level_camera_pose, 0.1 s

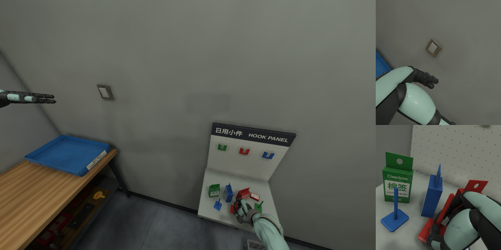R 231 704 280, -43 88 17, 37 0 93, 0, tips 15 31 90, 16 46 92, 6 38 54. L -375 126 304, 85 26 47, 53 -30 -79, 81, tips 13 10 103, 18 -89 104, 3 -89 105. Base. Camera 751, 0 57 82, 100 0 0
R558676320457588517537500593000t500500500i500500500m500500500 L406532326585526547553470421081t500500500i500500500m500500500 B500500500

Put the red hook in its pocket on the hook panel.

R558667321461591513531500595000t501504498i501496498 L406531326
